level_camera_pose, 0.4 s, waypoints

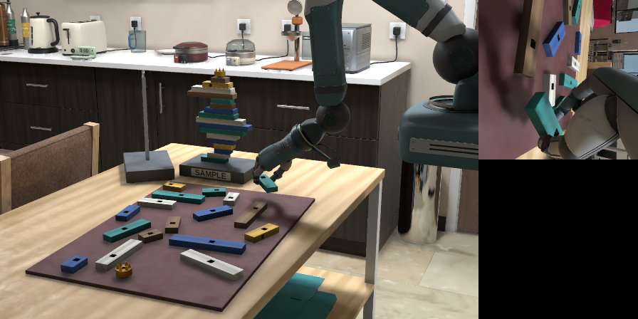R 59 467 1466, -23 77 59, -93 0 -36, 12, tips 15 28 124, 16 65 125, 6 44 64. Base. Camera 526, 0 27 96, 100 1 0
R515617617477577559407500464012t500500500i500500500m500500500 B500500500

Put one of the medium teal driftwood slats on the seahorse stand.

R497602629477578558407500464000t502520494i502482493m500501498
